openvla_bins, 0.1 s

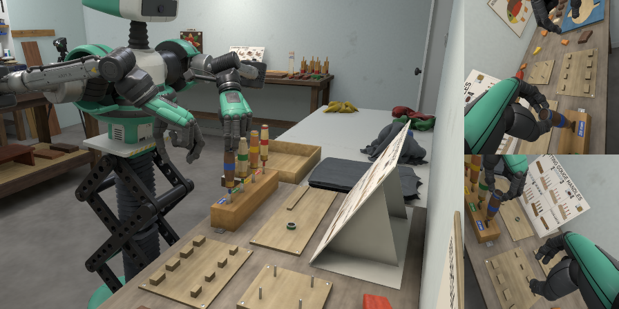R -115 4 839, 0 95 32, 99 -5 13, 34, tips 15 22 125, 24 71 126, 6 71 126, -10 41 66, -21 39 59. L -7 -25 1022, 0 95 31, -23 -30 93, 17, tips 15 -31 124, 24 -63 125, 6 -63 125, -10 -40 61, -21 -39 55. Base. Camera 524, 0 -95 -32

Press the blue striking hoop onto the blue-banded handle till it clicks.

128 128 128 128 128 128 90 128 128 128 128 128 128 128 128 128 128 128 128 128 128 128 128 131 129 127 129 126 3 128 128 128 128 128 128 128 128 128 128 128 127 128 128 127 128 128 128
